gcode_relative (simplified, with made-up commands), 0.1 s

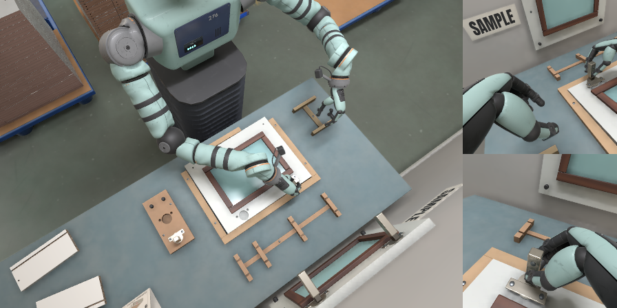R 598 33 59, 0 57 -82, 100 -2 -2, 9, tips 12 26 104, 20 48 106, 5 49 105. L 480 223 151, 0 -49 -87, -100 0 0, 19, tips 12 -17 105, 13 -61 105, 6 -37 62. Base. Camera 681 -288 1027, -29 19 -94, 55 83 0

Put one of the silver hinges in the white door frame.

T1 G91 G1 X0.0 Y-0.3 Z-1.8 A0.0 B0.0 C0.0 S0.0
